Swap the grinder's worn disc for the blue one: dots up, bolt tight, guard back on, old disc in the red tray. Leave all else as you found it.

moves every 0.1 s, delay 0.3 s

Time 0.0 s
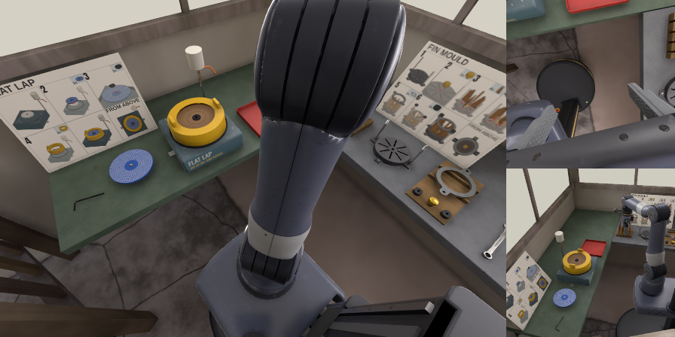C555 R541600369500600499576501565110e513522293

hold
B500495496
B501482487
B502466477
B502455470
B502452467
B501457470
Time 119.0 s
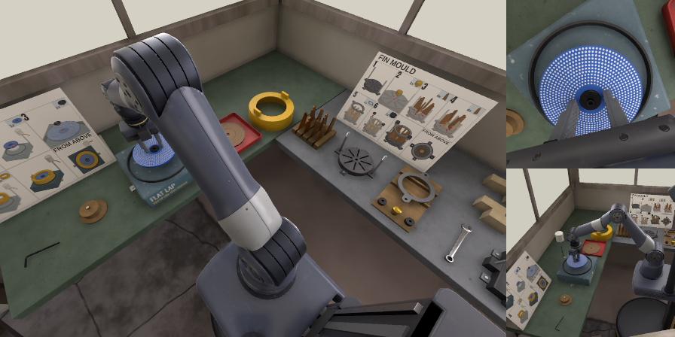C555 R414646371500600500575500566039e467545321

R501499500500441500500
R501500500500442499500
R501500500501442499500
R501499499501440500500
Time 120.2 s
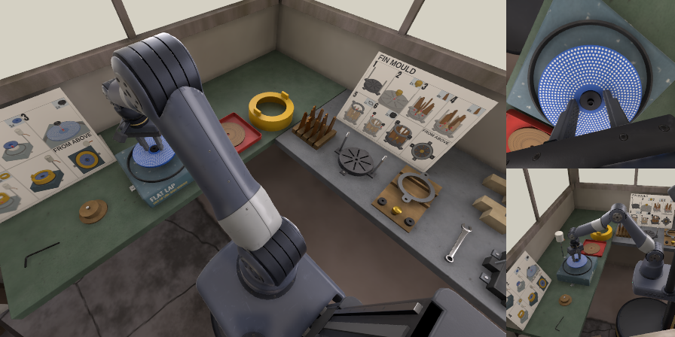C555 R415646371500600500401500485039e467545321

hold
R501500499500505500500
R501500499500526500500
R501500499500547500500
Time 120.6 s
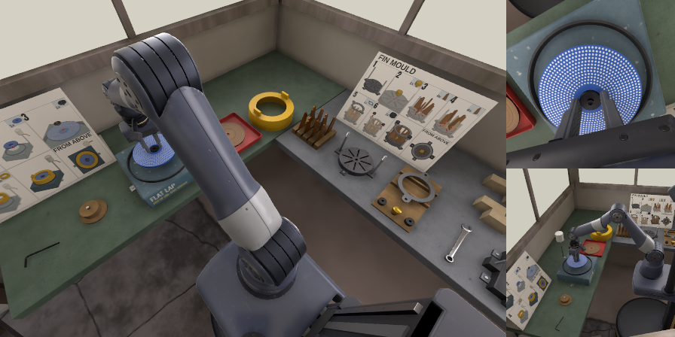C555 R414646371500600500417500445030e467545321

R501500499500557500500
R501500499500559500500
R501500499500560501500
R501500499499559501500
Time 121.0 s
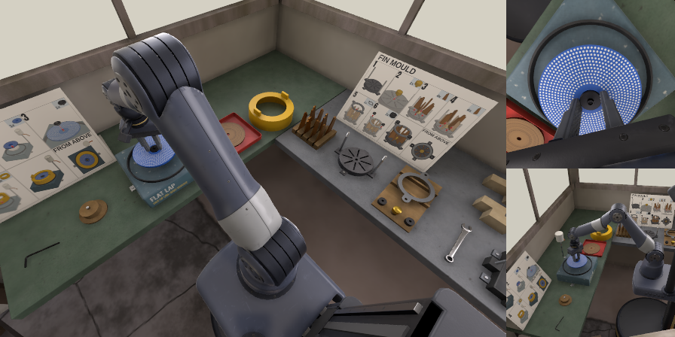C555 R414646371500600500401500490030e467545321

R501500499499559501500
R501500500500560501500
R501500500500559500500
R501500500500558500500
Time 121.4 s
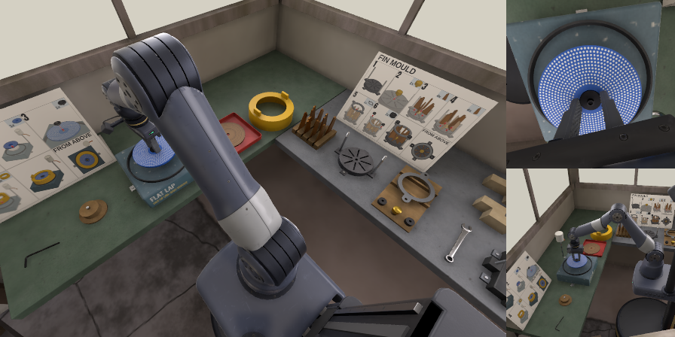C555 R415646371500600500439500579030e467545321

R501500500500559501500
R501500500500559501500
R501500500499559501500
R501500500499558501500
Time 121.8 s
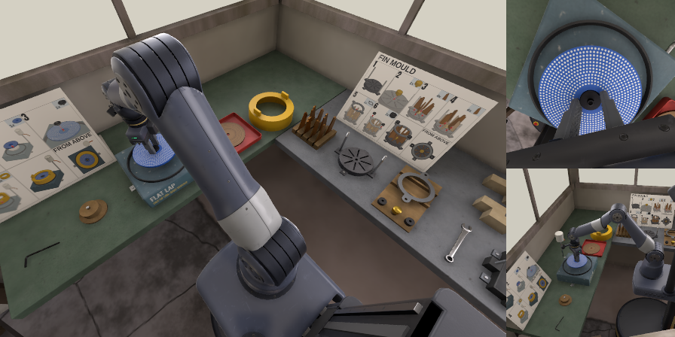C555 R415646371500600500524500597030e467545321

R501500500499559501500
R501500500499559501500
R501500500500559501500
R501500500500559501500
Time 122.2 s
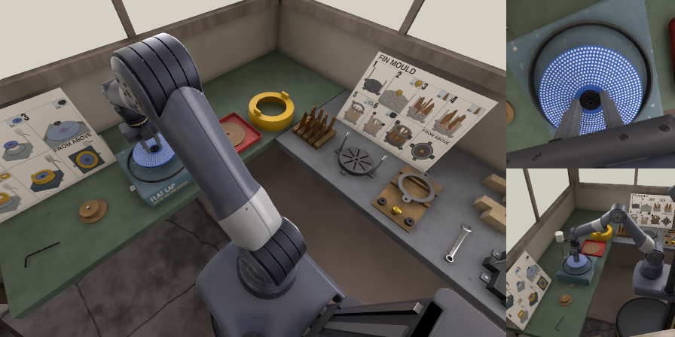C555 R415646371501600500585499552030e467545321

R501500500500559501500
R501500500500559501500
R501500500500560501500
R501500500500560501500
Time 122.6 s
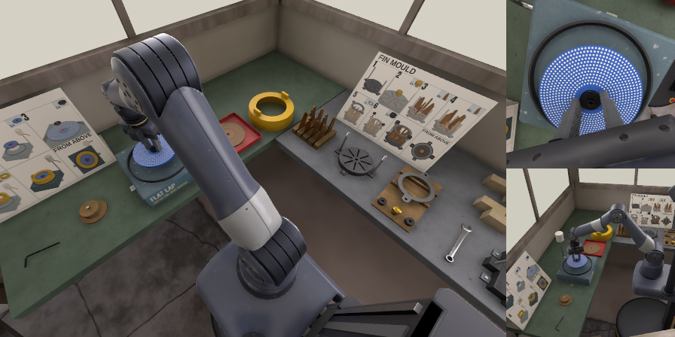C555 R415646371501600500594499465030e466545321

R501500500500559501500
R501500500500559501500
R501500500500559500500
R501500500500555500500
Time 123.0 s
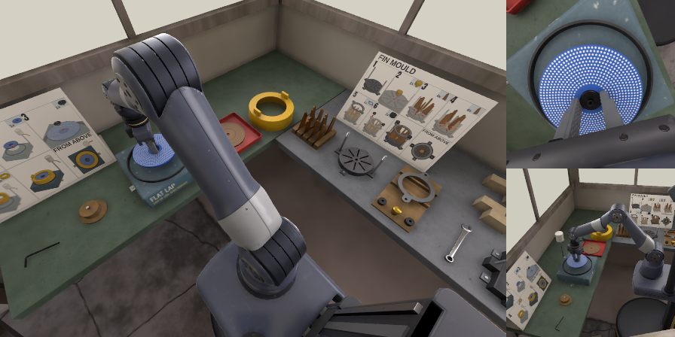C555 R414646371500600499531499405030e466545321

R501500500500534500500
R501499500500511500500
hold
hold
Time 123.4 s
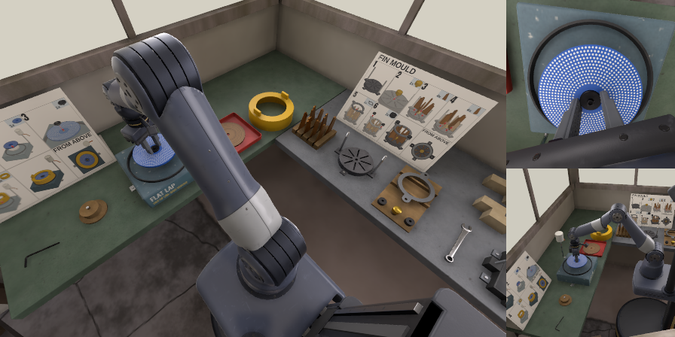C555 R414646371500600500449500414030e467545321

R501499500500500500510
R501499500500500500509
hold
R501500499
R501500499500496500500
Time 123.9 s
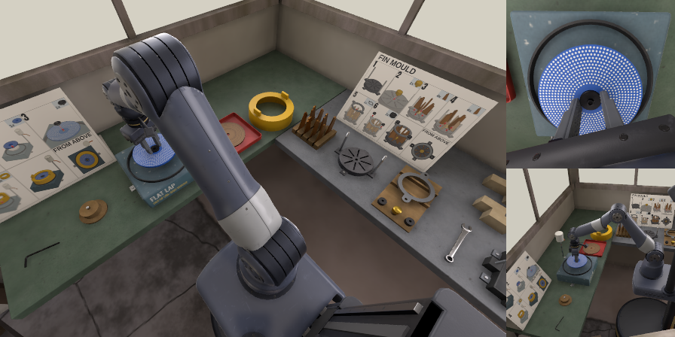C555 R414646371500600500448500415032e467545321

R501499499500477500500
R501499500500457500500
R501499500501448500500
R501499499501446500500
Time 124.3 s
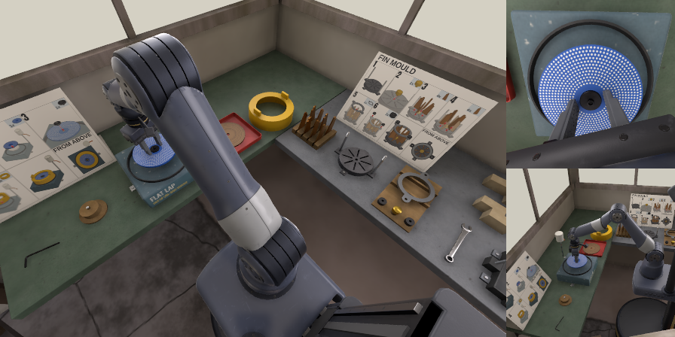C555 R414646371500600500454500411039e467545321

R501499499500445500500
R501500500500446500500
R501500500500446500500
R501499499500446500500
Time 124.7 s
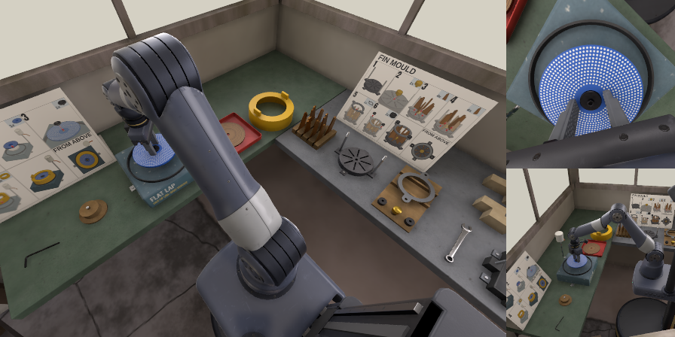C555 R414646371500600500520500402039e467545321

R501499500500446500500
R501499500501445500500
R501499500501446500500
R501499499500446499500
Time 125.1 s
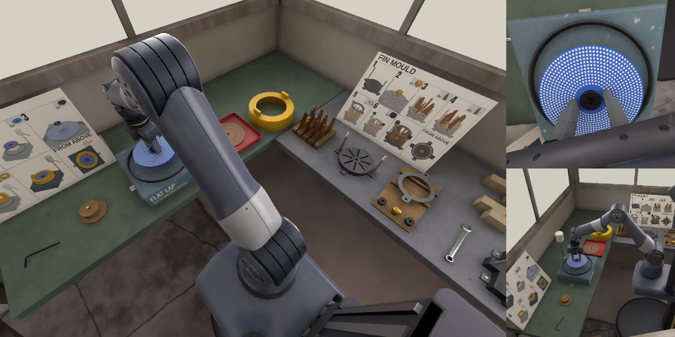C555 R414646371500600500585500448039e467545321

R501499499500446499500
R501500500500446500500
R501499500500446500500
R501499500501446500500
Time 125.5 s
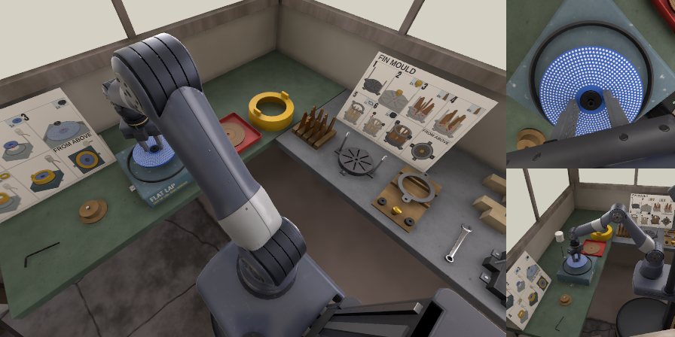C555 R414646371501600500592500539039e466545321

R501499499501446500500
R502499499500449500500
R501499500500468500500
hold
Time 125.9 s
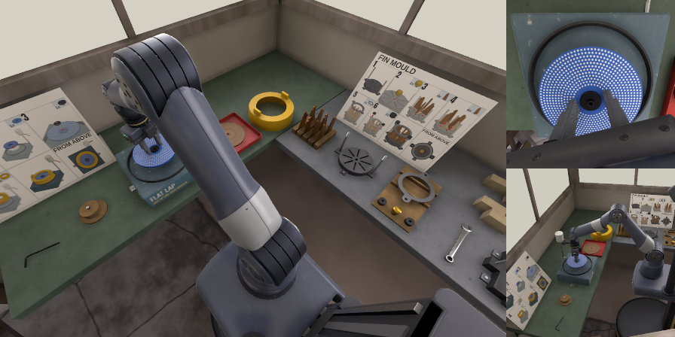C555 R414646371500600500535500594039e467545321

hold
R501500499500500500461
hold
hold
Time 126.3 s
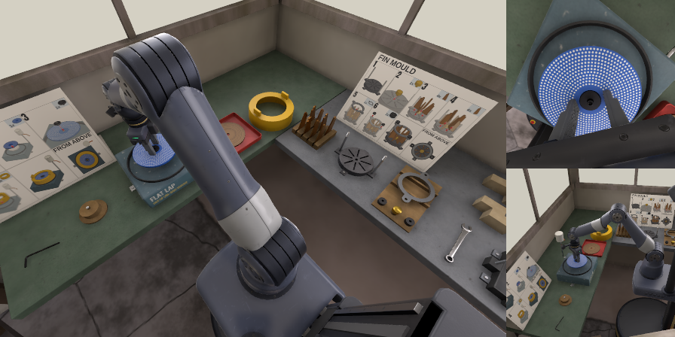C555 R414646371500600500497500600039e467545321

hold
R501499500500504500500
R501499500500522500500
R501499500500541500500
